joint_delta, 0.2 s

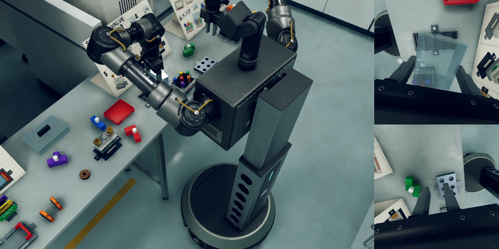R joints 129 39 -125 118 -68 22 -113, 470 -294 167, 0 0 -100, -99 -13 0, 27. L joints 116 15 -107 114 -72 19 90, 457 101 148, 0 1 -100, 99 -14 0, 81. Torso joints 711. Base. Camera -418 762 1251, 42 -42 -80, -71 -71 0

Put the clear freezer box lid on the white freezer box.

L496426522473508506609487 B500500500
